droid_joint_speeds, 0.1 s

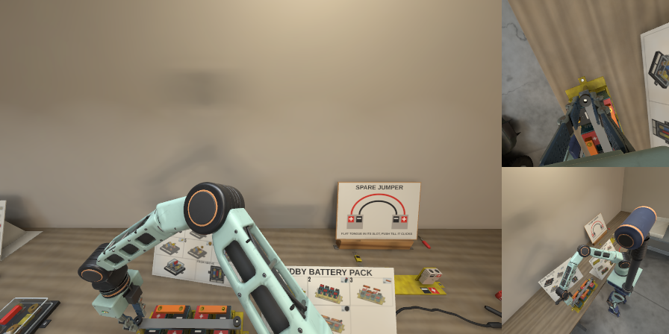R joints -36 57 43 87 -44 55 -171, 279 504 120, -1 0 -100, 99 -12 -1, 24. Torso joints 450. Base. Camera 12 135 798, 90 0 -44, 0 -100 0

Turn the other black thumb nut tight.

[-0.19, -0.11, -0.26, 0.01, 0.15, -0.11, 1.00, 0.92, 0.000, 0.000, 0.000, 0.00]
